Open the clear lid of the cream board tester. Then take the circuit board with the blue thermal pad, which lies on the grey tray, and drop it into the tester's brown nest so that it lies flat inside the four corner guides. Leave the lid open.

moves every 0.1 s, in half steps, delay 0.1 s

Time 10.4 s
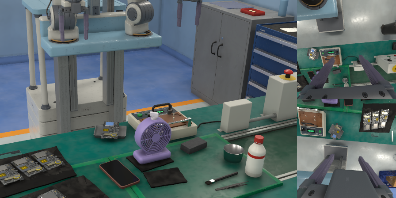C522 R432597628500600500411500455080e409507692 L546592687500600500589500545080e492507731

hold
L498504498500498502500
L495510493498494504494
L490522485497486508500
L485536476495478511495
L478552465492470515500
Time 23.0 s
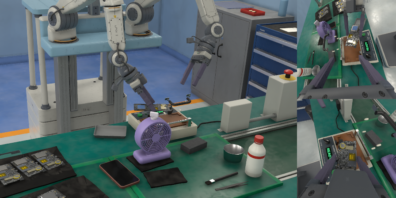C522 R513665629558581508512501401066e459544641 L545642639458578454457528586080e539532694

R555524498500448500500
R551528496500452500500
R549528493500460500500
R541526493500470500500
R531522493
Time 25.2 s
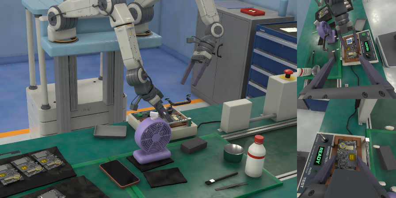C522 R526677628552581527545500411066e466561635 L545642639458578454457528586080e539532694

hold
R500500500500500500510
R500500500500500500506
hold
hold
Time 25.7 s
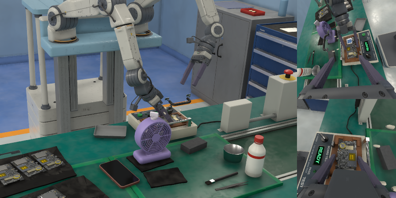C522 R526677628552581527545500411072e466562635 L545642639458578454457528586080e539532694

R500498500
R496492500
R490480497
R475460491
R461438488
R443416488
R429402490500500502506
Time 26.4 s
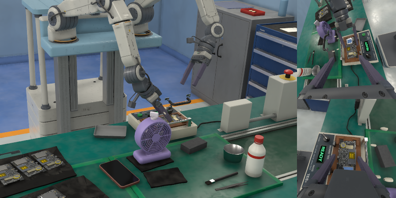C522 R523673627552581526545500411072e464557635 L545642639458578454457528586080e539532694

R420398497
R415402503
R427420508
R443440508
R465464506
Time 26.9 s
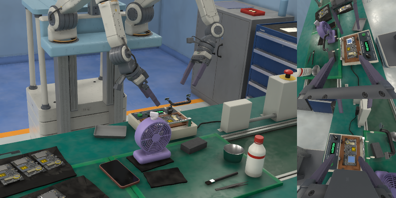C522 R509654626552581526545500411078e452539638 L545642639458578454457528586080e539532694

hold
hold
hold
hold
hold
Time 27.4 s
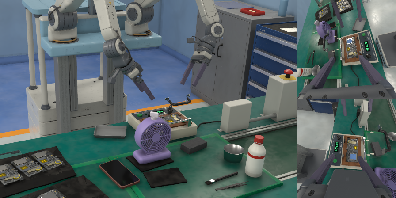C522 R504650627552581526545500411078e448535640 L545642639458578454457528586080e539532694

hold
hold
hold
hold
hold
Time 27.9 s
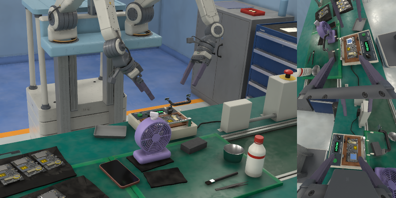C522 R504650626552581526545500411078e448535640 L545642639458578454457528586080e539532694

hold
hold
hold
hold
hold
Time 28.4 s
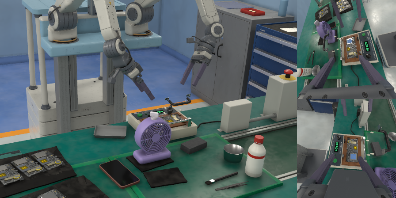C522 R504650626552581526545500411078e448535640 L545642639458578454457528586080e539532694

done
